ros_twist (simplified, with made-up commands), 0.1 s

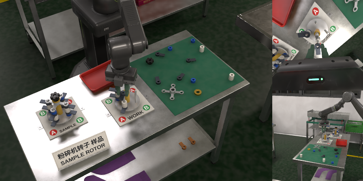R 654 -256 838, 0 0 -100, 72 69 0, 22. Base. Camera 1450 -664 1802, -59 35 -73, 54 84 -3

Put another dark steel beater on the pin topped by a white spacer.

twist: {linear: {x: -0.001, y: 0.001, z: -0.022}, angular: {x: 0.00, y: 0.00, z: 0.00}}
gripper: {position: 0.016}
cmd_vel: {linear: {x: 0.000, y: 0.000}, angular: {z: 0.00}}
